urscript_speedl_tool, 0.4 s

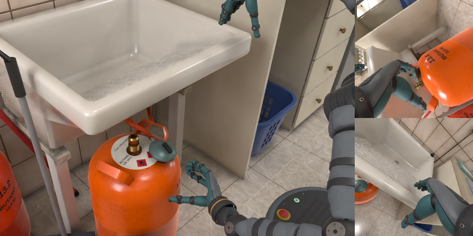R 186 395 932, 0 100 0, -72 0 70, 96, tips 15 -12 123, 21 106 124, 4 106 125, -13 107 122, -28 104 102. L 42 756 672, -89 19 42, -43 -2 -90, 96, tips 15 12 123, 21 -106 124, 4 -106 125, -13 -107 122, -28 -104 102. Camera 1234, 2 61 79, 100 -4 0

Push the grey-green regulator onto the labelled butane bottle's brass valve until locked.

speedl(in_tool([0.000, 0.000, 0.000, 0.00, 0.00, 0.00]), a=5) # right
rq_move(0) # right
set_thumb([0.000, 0.000, 0.000]) # right
set_index([0.000, 0.000, 0.000]) # right
set_middle([0.000, 0.000, 0.000]) # right
set_ring([0.000, 0.000, 0.000]) # right
set_little([0.000, 0.000, 0.000]) # right
speedl(in_tool([-0.020, -0.076, 0.029, 0.79, -0.18, 0.43]), a=5) # left
rq_move(0) # left
set_thumb([0.000, 0.000, 0.000]) # left
set_index([0.000, 0.000, 0.000]) # left
set_middle([0.000, 0.000, 0.000]) # left
set_ring([0.000, 0.000, 0.000]) # left
set_little([0.000, 0.000, 0.000]) # left
